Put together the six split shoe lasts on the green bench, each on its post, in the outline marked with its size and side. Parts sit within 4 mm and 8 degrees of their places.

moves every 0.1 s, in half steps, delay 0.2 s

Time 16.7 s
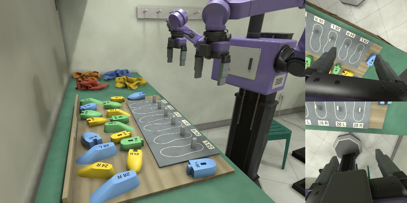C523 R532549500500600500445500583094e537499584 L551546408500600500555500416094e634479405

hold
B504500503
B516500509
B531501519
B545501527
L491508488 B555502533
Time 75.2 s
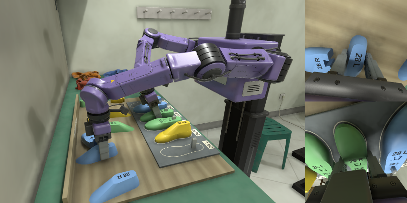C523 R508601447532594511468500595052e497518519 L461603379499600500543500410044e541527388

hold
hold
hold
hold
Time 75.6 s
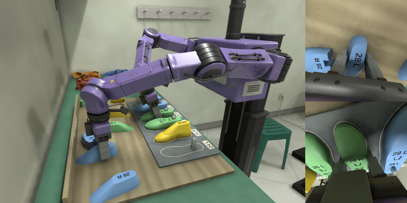C523 R508601447532594511468500595052e497518519 L460603379499600500543500410044e541527388

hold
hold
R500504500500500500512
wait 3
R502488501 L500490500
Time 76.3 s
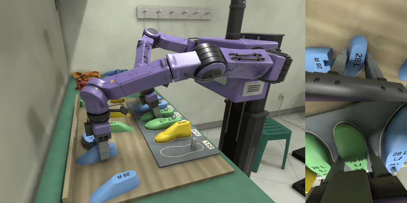C523 R508602447532594511468500595064e497518519 L460603379499600500543500410044e541526388

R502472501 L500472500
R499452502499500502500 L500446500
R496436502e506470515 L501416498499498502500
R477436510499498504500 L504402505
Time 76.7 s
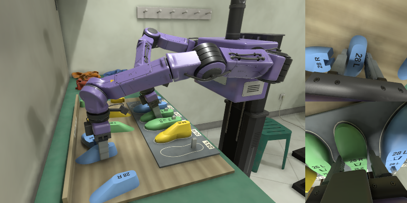C523 R507598447532594511468500595064e498516520 L460600379500600500543500410044e542525387

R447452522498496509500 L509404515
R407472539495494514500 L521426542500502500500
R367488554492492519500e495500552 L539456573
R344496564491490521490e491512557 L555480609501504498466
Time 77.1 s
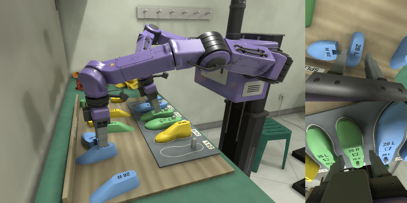C523 R503590449529595510467500595064e498512524 L461587380499600499544500410037e544515387

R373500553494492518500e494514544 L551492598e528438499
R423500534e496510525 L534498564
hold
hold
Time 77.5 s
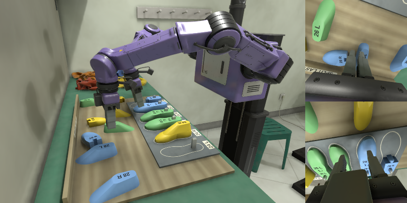C523 R482589458519598507463501593054e497514531 L468583395499600499542500409000e549504387

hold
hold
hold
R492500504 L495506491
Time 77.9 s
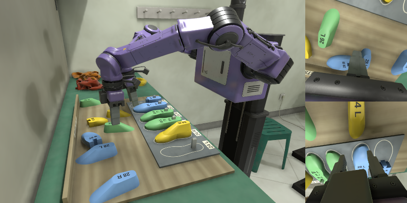C523 R480589458518598507463500593054e497514531 L469583396499600500542500409000e549504386

R479502507498498503500 L487516475500500500540
R448504521497496508500 L471532442500498500540
R412506535495494514500 L457542418500498500540
R375506550494492518500e494526528 L453546413501496498530
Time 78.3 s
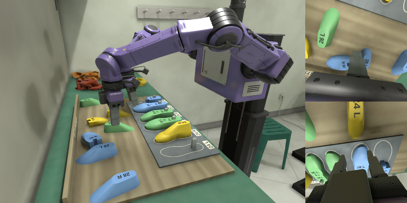C523 R478589459517598507462500593054e497514532 L468585394499600500542500409013e548506386

R349508560491490521500 L459542425
R336508568490488523500 L475530450
R328508572489488524500
R328506572488488526500
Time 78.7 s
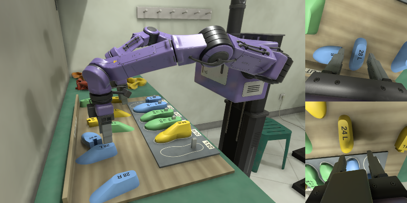C523 R459591466508600503458500591054e496519536 L461591382500600501544501410058e543520387

R328508572488490526500e492546497
R333506568488490526500e492550484
R347508563490490523500
R380506551492492519500
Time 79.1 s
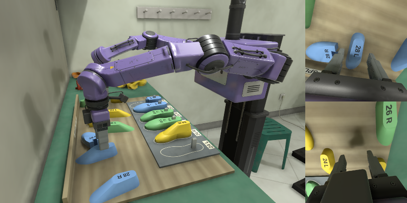C523 R429592478494600496452501588054e495525536 L461593380500600501544501410058e543521387

R416504533495494514500 L500500500
R452500519497496510500
hold
hold
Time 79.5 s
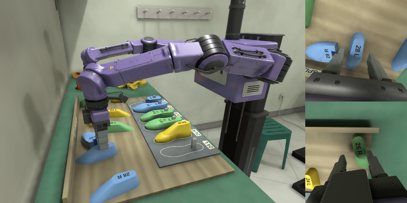C523 R414593485487599492449500586054e494531530 L460593379500600500544500410058e543521387

hold
hold
hold
L500512497498502499500
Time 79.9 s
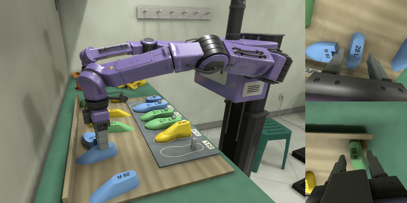C523 R412593486485599491448500586054e494531529 L460593380500600500544501410058e542521387

L500526497
L500544497
L498554499
L500552500
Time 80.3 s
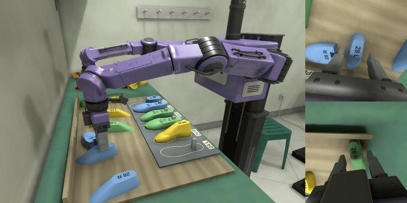C523 R412593486485598491448500586054e494531530 L460596379500600500543500410058e542523388

L500540500
L500524500
L500512500499500502460
L500506500500500500460
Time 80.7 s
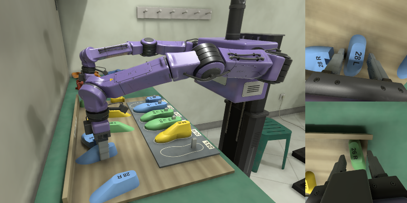C523 R412593486485598491448500586054e494531530 L460603379500600500543500410057e541527389

L501502498500500500460
L501502498500500500490
L501502498500500500490
L500502500500500500490
hold
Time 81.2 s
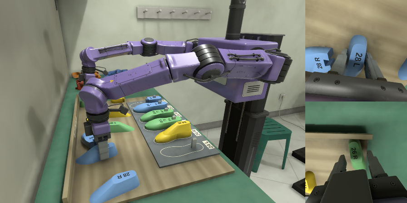C523 R412593486485598491448500586054e494531530 L460603379500600500543500410044e541527389

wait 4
L500482500
L500462500498500499500
L500428500
L502404501
L505398509
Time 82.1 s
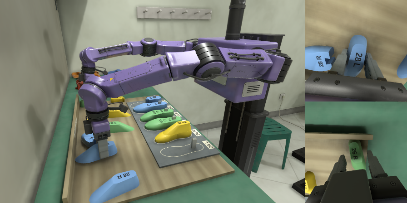C523 R412593486485599491448500586054e494531529 L460597379501600499543499410044e541525389

L512410524
L530440556500502500500e529424485
L548466591
R500500500 L566486627500504500500
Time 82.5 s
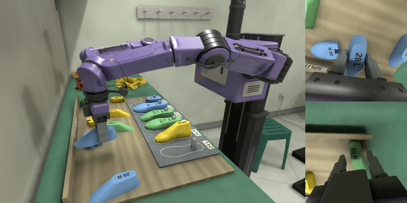C523 R412593486485599491448500586054e494531529 L463584384501600499543499410044e544515388

L577494649500506500500
L584498659
L588500664503506500500e529430535
L588500664503506500500e522440543
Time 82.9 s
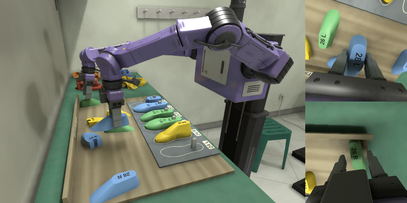C523 R412593486485599491448500585054e494531529 L472583403500600498540499408044e550500389

L588502667501506498500e518448552
L588502667501506498500
L588504667501506498500
L586510666
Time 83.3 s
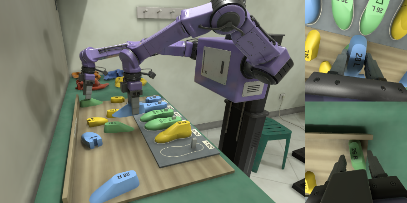C523 R412593485485599491448500586054e494531529 L486583429500600499538499407044e553491396

L586518666501506498500e502478585
L583524658e500488588
L577522646500506500500e499494583
L561516613e503496568
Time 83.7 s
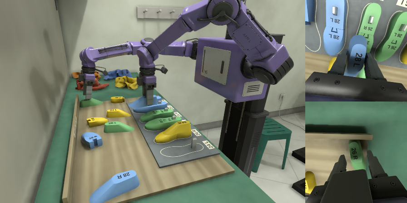C523 R412593486485599491448500586054e494531529 L501586458500600499535499406044e554487410

L543508582e503498548
L524502544e502498527
Le501500511
hold
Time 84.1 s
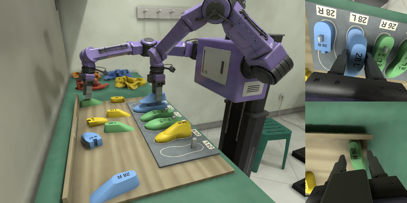C523 R412593486485598491448500586054e494531529 L508588470500600499533499406044e555486419

hold
hold
hold
R502510497 L502504501
R504524495 L502510501
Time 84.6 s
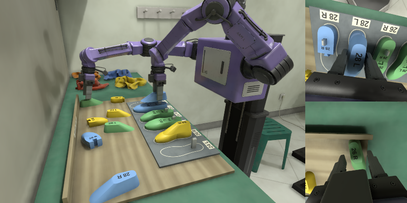C523 R412593486485598491448500586054e494531529 L508588471500600499533499406044e555486420

R504540495 L502516501
R502550497 L502520501
R501546498 L500522500
R500536500 L500524500
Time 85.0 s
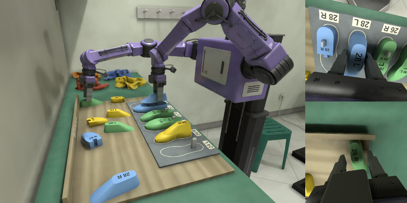C523 R412599485485599491448500586054e494533529 L508590471500600499533499406044e554487420

R500522500 L500520500
R500512500500500500460 L502516501
R500504500500500500460 L502510501
R501500498500500500460
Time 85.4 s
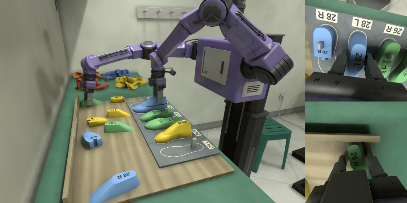C523 R412603485485599491448500586052e494535528 L508593471500600499533499406044e553488421

R501500498500500500490
R501500498500500500490
R500500500500500500490
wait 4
L500504500500500500511
hold
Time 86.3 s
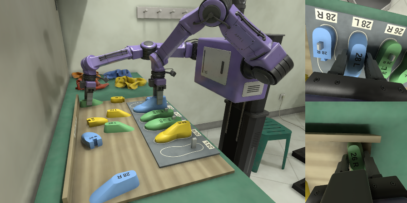C523 R412603485485599491448500586040e494535528 L508593471500600499533499406044e553488422

hold
L500500500
R500490500 L500490500
R500474500 L500472500
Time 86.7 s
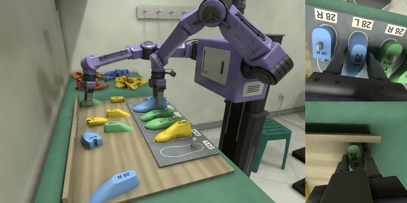C523 R412603485485599491448500586040e494535528 L508594471500600499533499406055e553488422

R500446500 L500452497502498501500
R501418498 L496432492503494500500
R507402498500498500500e502462517 L482432471501482498500
R514402495500492500500e503460522 L461446442502464497500
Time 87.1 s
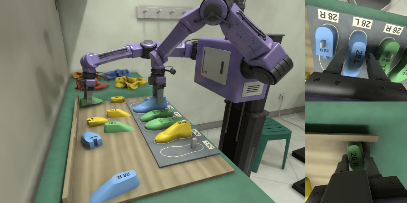C523 R412597485485599491448500586040e494532529 L508588471499600500534500406055e555486420

R534424489500474500500 L439466409502442494500
R561452477500450500500 L418484383505424494500e491512450
R593478466501424498500 L407494365506412492512e483522447
R621492455500404497500 L402498356508406493500e478530447
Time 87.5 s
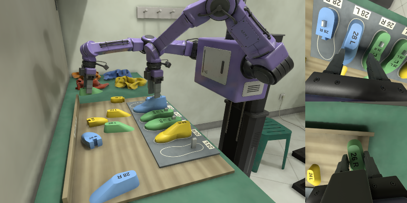C523 R418583483486598489435499576040e495526535 L498581457502600502562500421060e556484414

R639496448500390497500 L399502353508404493500e474534452
R649498448500382497500 L397502352506404495500e472542455
R652498448500380500500 L396514351507404498500
R652500448501380498500 L394530352508404499500
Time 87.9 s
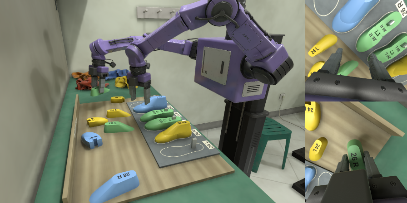C523 R439582475495599484404499528040e496524547 L482581434504600508593500463067e552489406

R652500448501380498500e504510518 L394550352507404501500
R652500448500380497500e499512504 L393564351509404502500
R650502450500378497500e496516495 L396562353508406503500
R652502451500378497500e493514482 L400550362508410503500
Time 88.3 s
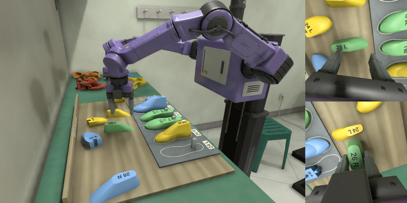C523 R459582468504599484404499473040e497525551 L467587414500599513600499508067e545502400

R651502452501378498500e492512474 L416534384505424504500
R651504452501380498500e489514459 L435518414504444505500
R651510452501380498500 L460508447502464504500
R650518454501380498500
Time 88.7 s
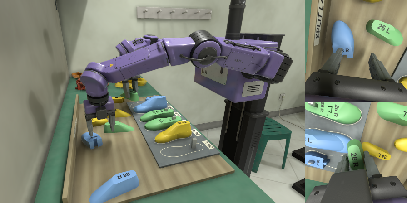C523 R482583460513599490440500420040e496527548 L453594394493599515587499550067e539523397

R646524456500384497500e490522431 L490500490
R633524459498390499500e492526428
R613518466498408499500e496526431
R584510474500430500500
